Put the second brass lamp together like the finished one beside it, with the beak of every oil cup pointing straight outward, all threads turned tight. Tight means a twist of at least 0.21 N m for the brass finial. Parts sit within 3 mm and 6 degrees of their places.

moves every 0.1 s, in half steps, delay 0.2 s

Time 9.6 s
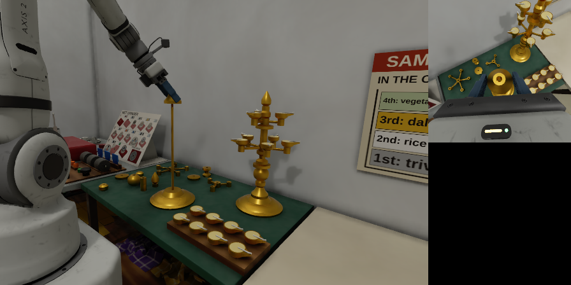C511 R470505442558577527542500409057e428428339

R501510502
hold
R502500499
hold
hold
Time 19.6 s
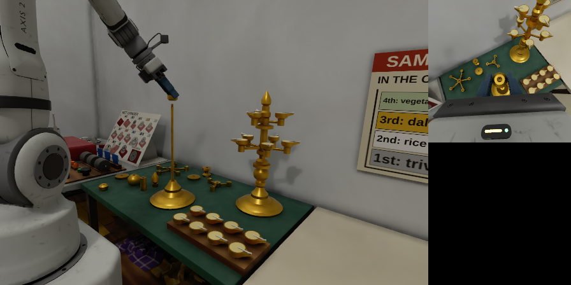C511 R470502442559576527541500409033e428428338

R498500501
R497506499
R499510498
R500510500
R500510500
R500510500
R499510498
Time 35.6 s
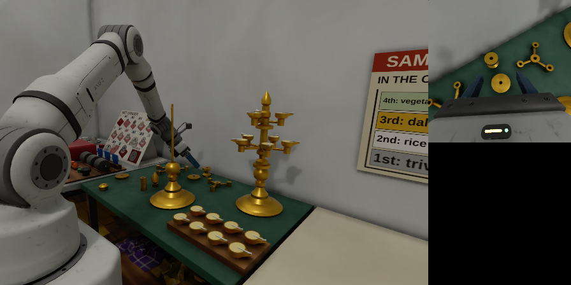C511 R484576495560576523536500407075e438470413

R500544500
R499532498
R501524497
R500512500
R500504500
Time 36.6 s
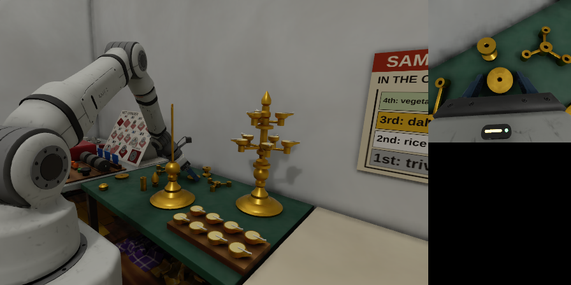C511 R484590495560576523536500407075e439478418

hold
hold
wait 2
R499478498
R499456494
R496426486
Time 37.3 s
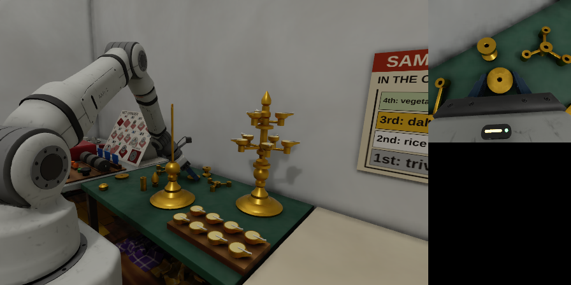C511 R484590495560576523536500407057e439478418

R492408476
R487396468500498500500
R486392459
R486392455
R485392453500500500500
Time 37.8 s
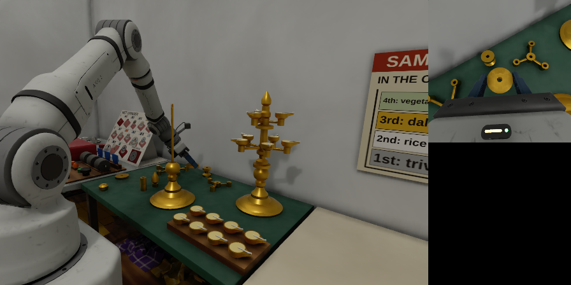C511 R482572490560577523537500407057e437464409

R483394454
R485394453500498500500
R484394451
R484392448
R483394447498500501500
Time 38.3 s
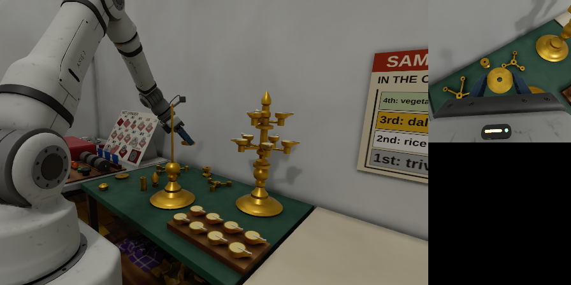C511 R479545478559577524538500407057e434446389

R485396446498498501500
R486400443500498500500
R485402439500498500500
R482410429500498500500
R483420423500496500500
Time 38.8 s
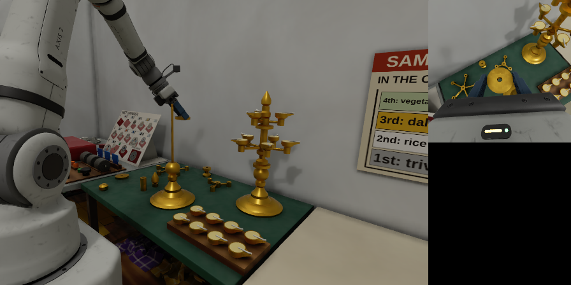C511 R475518464559577525539500408057e431434366

R483438423
R485460431501498497500
R489484453
R494500471
R497504488
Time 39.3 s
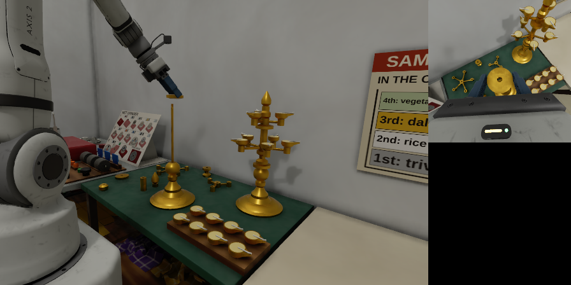C511 R470500445558577527542500409057e428428341

hold
hold
hold
R500500500
R500502500
R500506500
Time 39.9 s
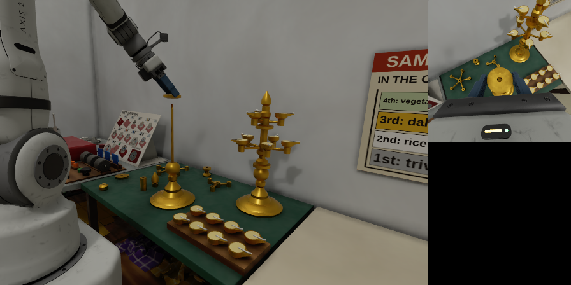C511 R469501442559576527542500409057e427428338

R500508500
R499510498
R499508498
R500508500
R500508500
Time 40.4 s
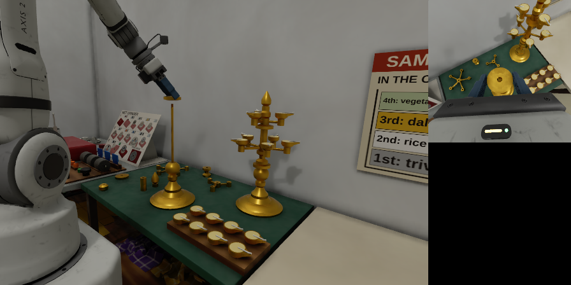C511 R469503442559576527542500409057e428428338

R500510500
R499508498
R499508498
R499508498
R500508500
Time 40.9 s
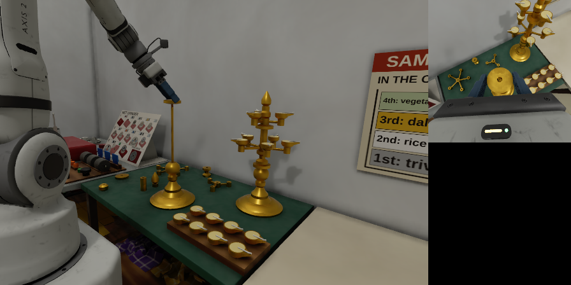C511 R469505442559576527542500409057e428428339

hold
R500500500
hold
hold
R500518500
R500542500
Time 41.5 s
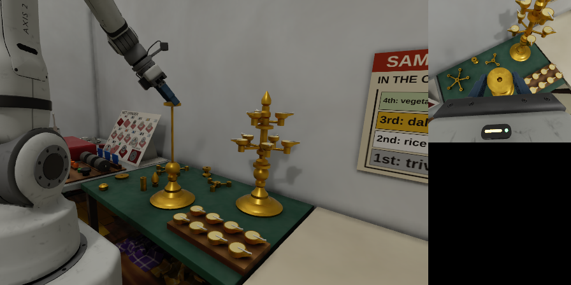C511 R469507442559576527542500409057e428428340

R500570500
R500588500
R499606498
R499612498
R499612498
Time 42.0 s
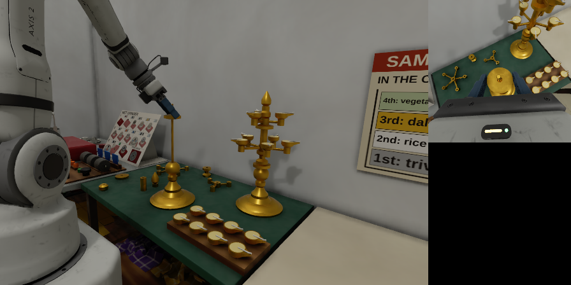C511 R470520442559576527542500409057e428429346

R500606500
R499588498
R499568498
R499544498
R499528498
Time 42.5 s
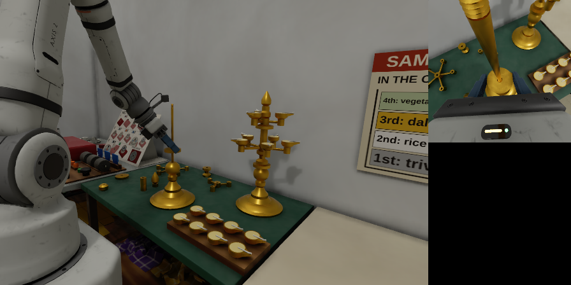C511 R470548442559576527542500409057e430434365

R499512498
R499504498500500500515
hold
hold
hold
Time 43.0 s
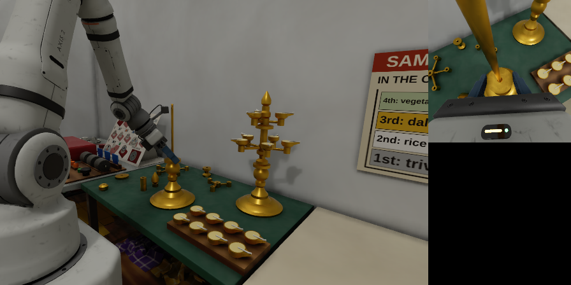C511 R469555442559576527542500409057e430436371

hold
hold
R489486497
R476472496500504500500
R461464498502510499500
R454466510501516497500
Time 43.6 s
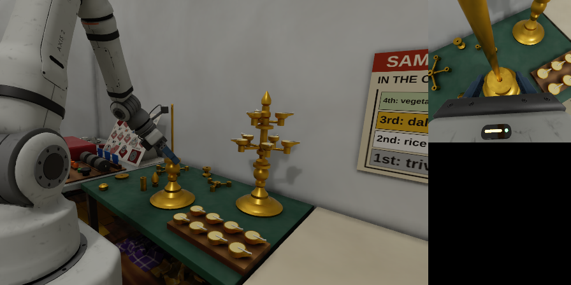C511 R469555442559576527542500409072e430436370

R454478529499518498500
R462490549499520498484
R479502568500520500500
R494512581500518500500
R516520587500514500500
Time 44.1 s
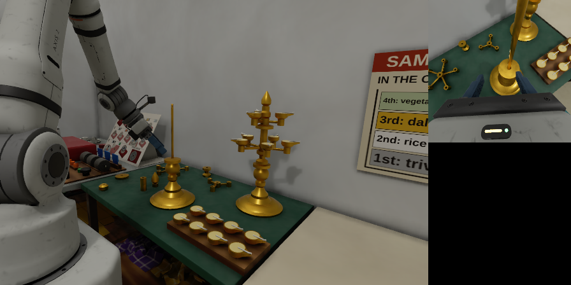C511 R458548447563576519529500404072e425436372

R537526585502510499500
R555530581502508499500
R565534577501508502500
R571534576501506502500
R570534574500504500500
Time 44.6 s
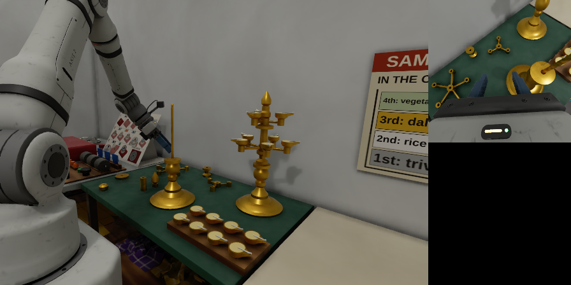C511 R464553468565575511517500401056e426448392

R570534574500504500500
R568536575502506499500
R570536574503506501500
R569536573501506502500
R565532566500504500500
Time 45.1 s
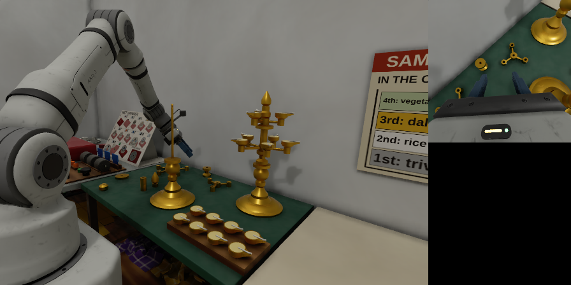C511 R482562488565576506511499401056e435464409

R555528558502504499500
R539518544502502499500
R528512530
R516506514
R505502504
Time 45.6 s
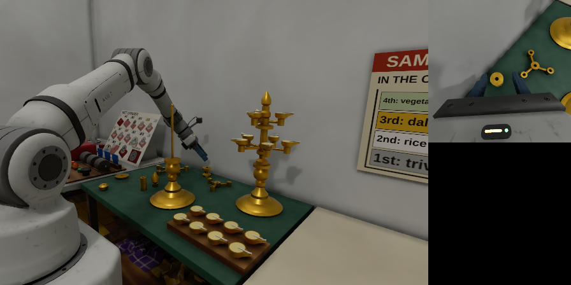C511 R496570503564577503506500400056e443483420

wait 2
R500498500
hold
R500498500
R500498500
hold
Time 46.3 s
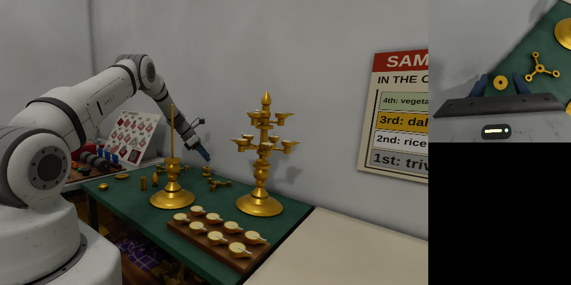C511 R498571505564576504506500400056e444485421

R500498500
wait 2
R500518500
R500538500
R500552500
R499554498
R499544498
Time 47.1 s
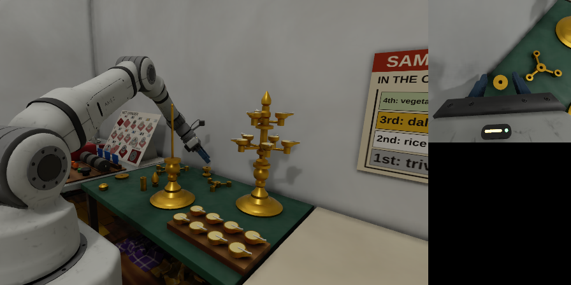C511 R498574505564576504506500400056e444487422

R500532500
R500516500
hold
hold
R500498500500502500471
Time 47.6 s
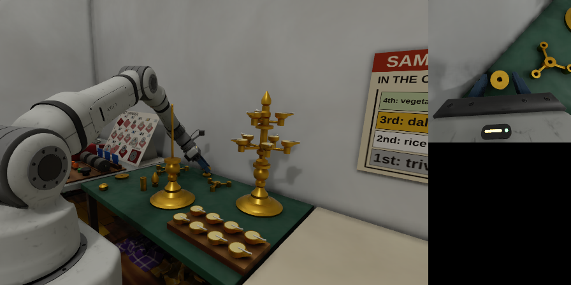C511 R498585505564576504506500400056e444493424

hold
R500500500500500500500
hold
hold
hold
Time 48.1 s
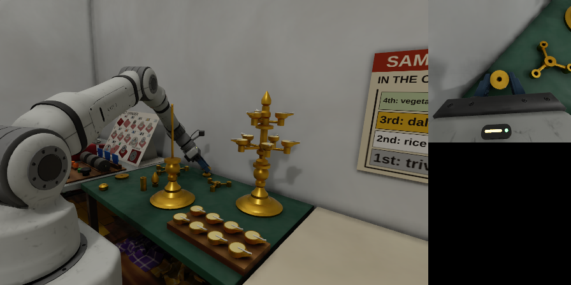C511 R498585505564576504506500400040e444493425

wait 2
R499480498
R497458495
R492430484500498500500
R486414471500494500500
R479404459500492500500
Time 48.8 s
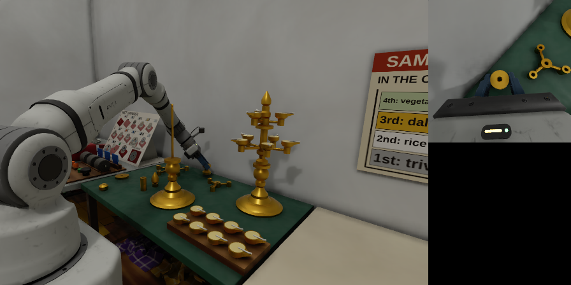C511 R498580505564576504506500400039e444491424

R474404448500492500500
R473406441500492500500
R472406440500490500500
R472406440500490500500
R471408438498490501500
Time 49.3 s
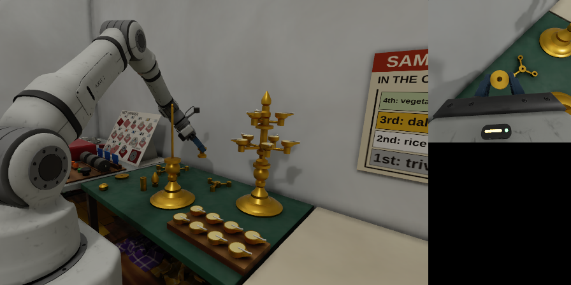C511 R492556493564576509514500401039e440467410

R473408437498490501500
R471408438500490500500
R470410436500490500500
R470410436500490500500
R470410436500490500500
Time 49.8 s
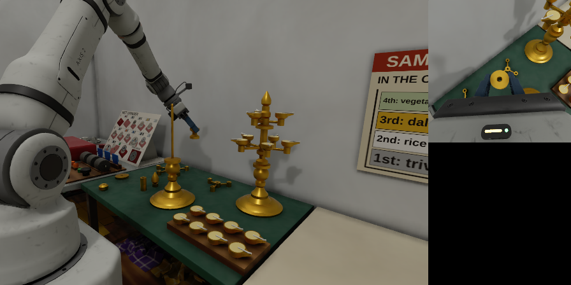C511 R485532476562577515523500403039e436446389

R470410436500490500500
R471410435500490500500
R471412435500490500500
R470416434499488498500
R469424432499488498500
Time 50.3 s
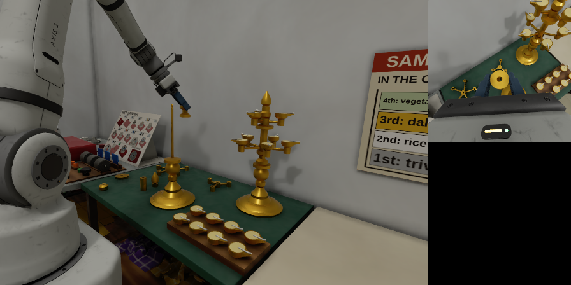C511 R477510460561577521533501405039e431433363

R473440434500490500500
R478458443500492500500
R486480462
R491498478500498500500
hold
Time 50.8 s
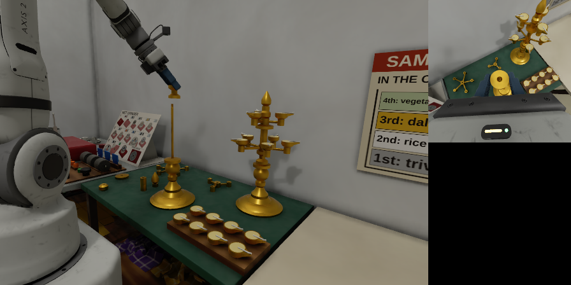C511 R470494443559576527541500409039e428428339

R498500497
hold
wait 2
R500502500
R500506500
R500510500
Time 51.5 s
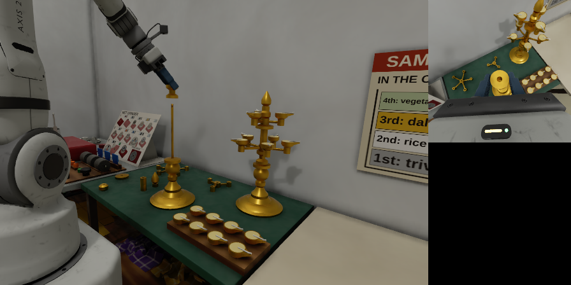C511 R469495441559576527542500409039e427428336

R500510500
R500510500
R499508498
R499508498
R500508500
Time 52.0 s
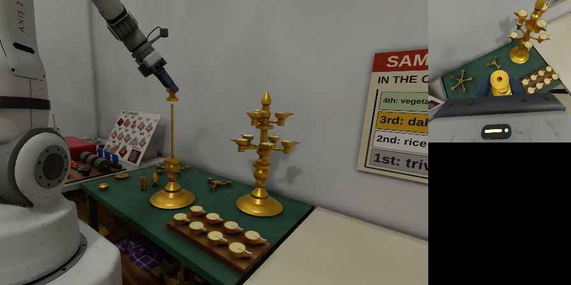C511 R470498442559576527542500409039e427428337

R500510500
R500510500
R499508498
R499508498
hold
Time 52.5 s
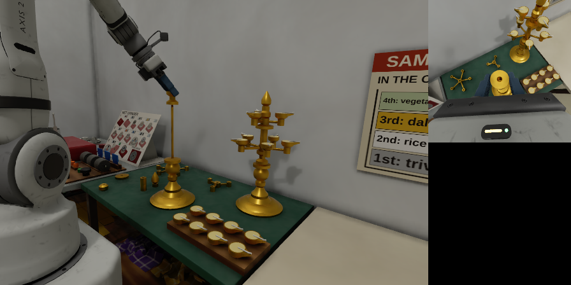C511 R470500442559576527542500409039e427428337

R500500500
hold
hold
R500516500
R499538498
R500566500
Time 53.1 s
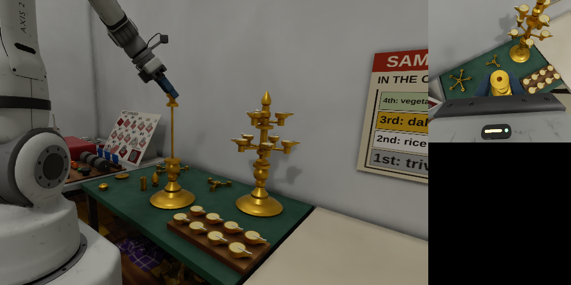C511 R470502442559576527542500409039e428428338

R500584500
R499600498
R499606498
R499604498
R499596498
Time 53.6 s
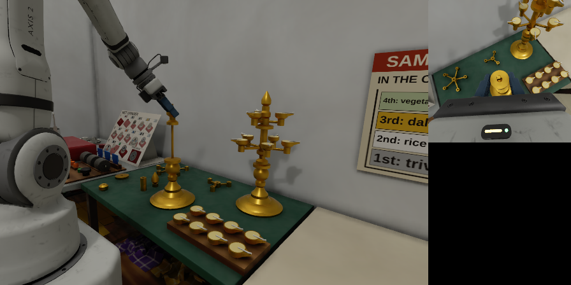C511 R470520442559576527541500409039e428429345

R499578498
R499558498
R499538498
R499524498
R500512500
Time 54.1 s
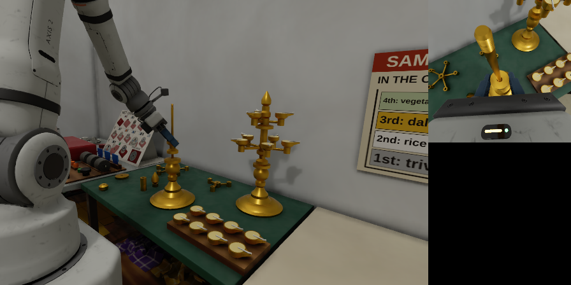C511 R469543442559576527542500409039e429432360

R500504500500500500515
hold
hold
hold
hold
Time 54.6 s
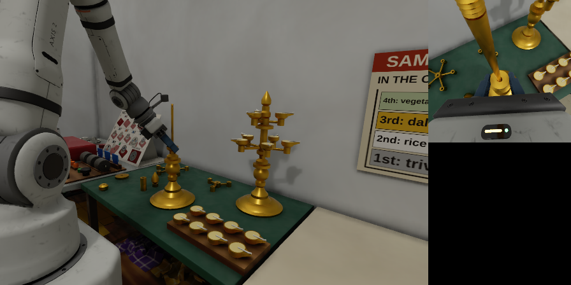C511 R469546442559576527542500409040e429433363

R500498500
hold
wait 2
R487486494
R473474491500502500500
R459472490499506498500
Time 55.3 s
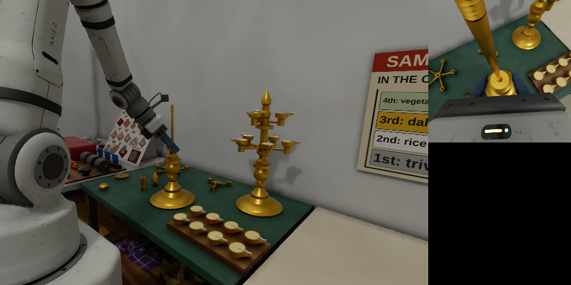C511 R469546442559576527542500409054e429433363

R451480497499510498500
R450492517501512497500
R453504539501512497490
R460518568499512498500
R466528589500510500500
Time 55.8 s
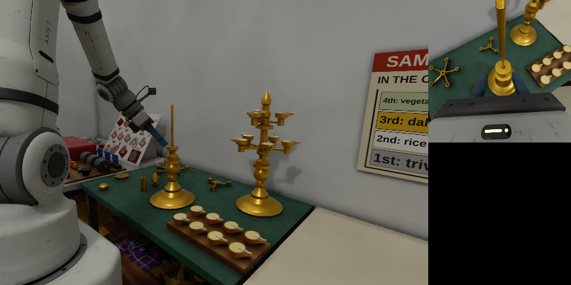C511 R459541441561576524536500407054e426432361

R477534599500508500500
R488538602
R498542603501504502500
R504546601501504502500
R507546602
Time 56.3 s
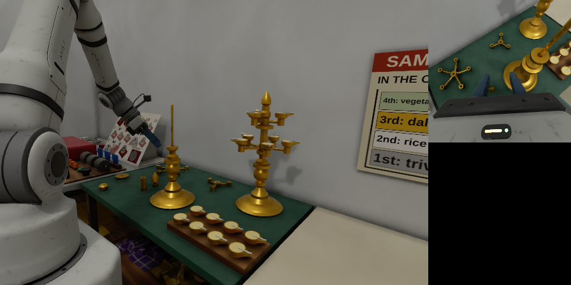C511 R452548463563575518528499404044e421442384

R505546603500502500500
R505544603501502502500
R505544603501502502500
R508544603503502501500
R507544602503502501500
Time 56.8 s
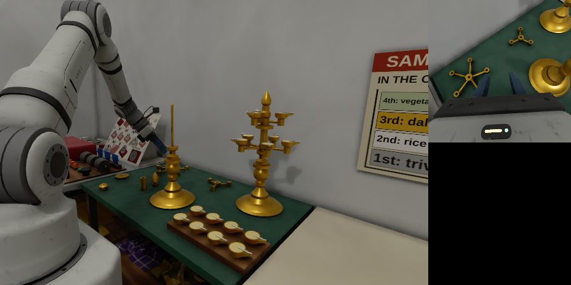C511 R452560490563576515524499403044e421461406

R506540593501502502500
R508534580
R506526562502500499500
R503518543502500499500
R502506522
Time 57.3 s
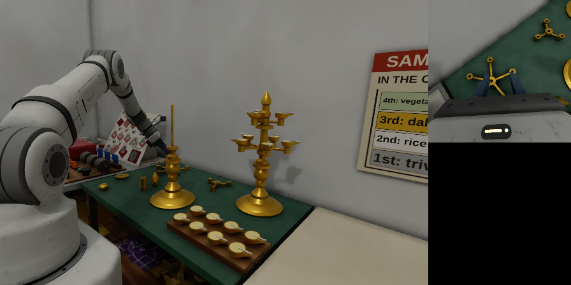C511 R454571514563577514522499402044e421485423

hold
hold
hold
R500518500
R500538500
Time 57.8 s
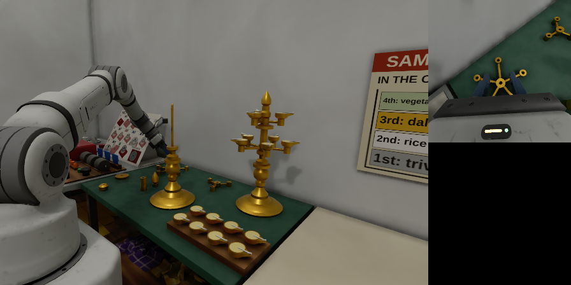C511 R454573520563576514522500402044e421493426

R500556500
R500556500
R500546500
R500532500
R500516500
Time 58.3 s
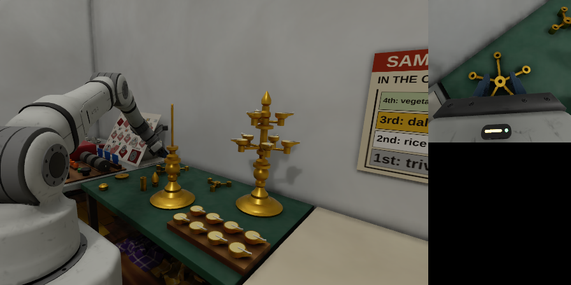C511 R454583520563576514522500402044e421499428

hold
hold
R500498500500500500471
hold
hold
R499500498
